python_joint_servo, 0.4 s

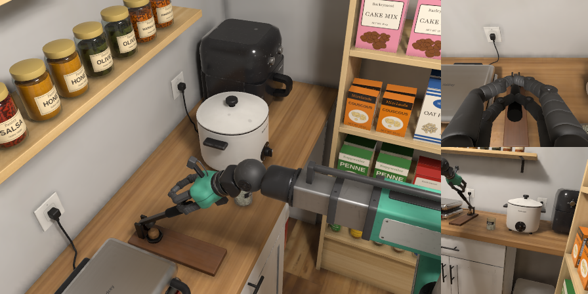R joints -92 52 58 1 -35 89, 20 790 241, -4 82 -57, 100 5 0, 0, tips 18 -8 146, 18 5 146, -18 6 146, -18 -7 146. Torso joints 966. Camera -574 309 1028, 66 38 -64, 45 -89 -7
arm.servo_j([-1.604, 0.052, 0.058, 0.025, -0.612, 1.546])
arm.gripper.move(0.000)
arm.move_thumb(0.018, -0.008, 0.146)
arm.move_index(0.018, 0.005, 0.146)
arm.move_middle(-0.018, 0.006, 0.146)
arm.move_ring(-0.018, -0.007, 0.146)
torso.move(0.966)

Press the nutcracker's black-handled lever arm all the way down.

arm.move_thumb(0.018, -0.004, 0.144)
arm.move_index(0.018, 0.002, 0.144)
arm.move_middle(-0.018, 0.002, 0.144)
arm.move_ring(-0.018, -0.002, 0.144)
torso.move(0.946)
